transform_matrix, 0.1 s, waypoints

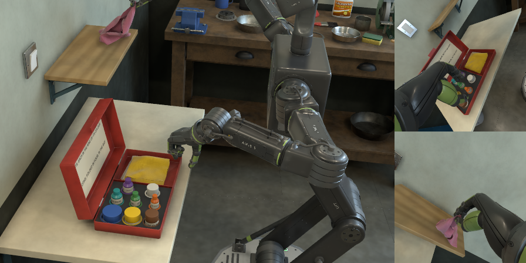R 590 -202 1314, 54 -1 -84, 84 0 54, 0, tips 17 42 123, 25 53 125, 7 52 124, -10 43 56, -22 42 51. L 339 338 1054, 8 -6 -100, -78 62 -9, 39, tips 15 -20 125, 23 -74 125, 6 -74 125, -10 -40 66, -22 -40 59. Base. Camera 210 1626 1965, 6 -84 -53, -99 -10 5
right matrix: 0.003 0.845 0.535 0.590 1.000 0.001 -0.008 -0.202 -0.008 0.535 -0.845 1.314; gripper: 0.000; thumb: 0.017 0.042 0.123; index: 0.025 0.053 0.125; middle: 0.007 0.052 0.124; ring: -0.010 0.043 0.056; little: -0.022 0.042 0.051
left matrix: -0.623 -0.779 0.077 0.339 -0.783 0.620 -0.056 0.338 -0.004 -0.095 -0.995 1.054; gripper: 0.039; thumb: 0.015 -0.020 0.125; index: 0.023 -0.074 0.125; middle: 0.006 -0.074 0.125; ring: -0.010 -0.040 0.066; little: -0.022 -0.040 0.059
base: 0.000 0.000 0.000

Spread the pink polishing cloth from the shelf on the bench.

right matrix: 0.005 0.828 0.561 0.585 1.000 -0.002 -0.005 -0.197 -0.003 0.561 -0.828 1.334; thumb: 0.018 0.058 0.116; index: 0.022 0.043 0.121; middle: 0.006 0.045 0.120; little: -0.021 0.041 0.052
left matrix: -0.623 -0.779 0.077 0.339 -0.783 0.620 -0.055 0.338 -0.005 -0.094 -0.996 1.054; gripper: 0.040; index: 0.023 -0.073 0.125; little: -0.021 -0.040 0.058
